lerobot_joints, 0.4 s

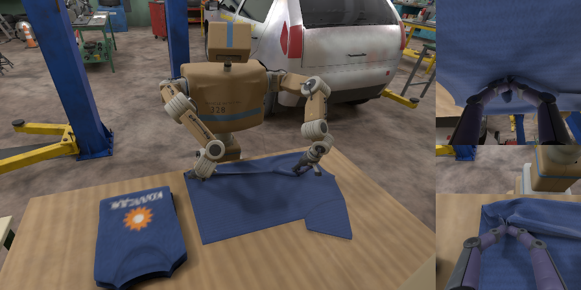R joints 108 1 -144 67 -72 67 50, 341 -213 811, -61 0 -79, 0 100 0, 0, tips 0 -11 146, 0 5 147. L joints 112 7 -142 63 -67 54 -131, 426 250 813, -35 0 -94, 0 -100 0, 0, tips 0 10 143, 0 -5 142. Torso joints 391. Base. Camera 1132 -355 1574, -78 22 -59, 26 96 2
{"right_j1.pos": 108.4, "right_j2.pos": 1.2, "right_j3.pos": -143.7, "right_j4.pos": 66.8, "right_j5.pos": -71.6, "right_j6.pos": 66.8, "right_j7.pos": 49.9, "right_grip.pos": 0, "right_thumb_x.pos": 0.0, "right_thumb_y.pos": -10.9, "right_thumb_z.pos": 146.0, "right_index_x.pos": 0.0, "right_index_y.pos": 5.2, "right_index_z.pos": 146.7, "left_j1.pos": 111.5, "left_j2.pos": 7.3, "left_j3.pos": -141.5, "left_j4.pos": 62.9, "left_j5.pos": -67.5, "left_j6.pos": 53.5, "left_j7.pos": -131.1, "left_grip.pos": 0, "left_thumb_x.pos": 0.0, "left_thumb_y.pos": 10.5, "left_thumb_z.pos": 143.2, "left_index_x.pos": 0.0, "left_index_y.pos": -5.0, "left_index_z.pos": 141.7, "t1.pos": 390.6, "forward.pos": 0.0, "left.pos": 0.0, "turn_left.pos": 0.0}

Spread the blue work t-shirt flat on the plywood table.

{"right_j1.pos": 104.5, "right_j2.pos": -3.1, "right_j3.pos": -145.4, "right_j4.pos": 55.3, "right_j5.pos": -84.2, "right_j6.pos": 69.7, "right_j7.pos": 35.4, "right_grip.pos": 0, "right_thumb_x.pos": 0.0, "right_thumb_y.pos": 19.0, "right_thumb_z.pos": 128.2, "right_index_x.pos": 0.0, "right_index_y.pos": -34.8, "right_index_z.pos": 115.9, "left_j1.pos": 112.0, "left_j2.pos": 7.5, "left_j3.pos": -141.5, "left_j4.pos": 63.5, "left_j5.pos": -67.9, "left_j6.pos": 54.0, "left_j7.pos": -131.4, "left_grip.pos": 0, "left_thumb_x.pos": 0.0, "left_thumb_y.pos": -11.6, "left_thumb_z.pos": 130.8, "left_index_x.pos": 0.0, "left_index_y.pos": 23.7, "left_index_z.pos": 122.8, "t1.pos": 388.5, "forward.pos": 0.2, "left.pos": 0.0, "turn_left.pos": 0.0}
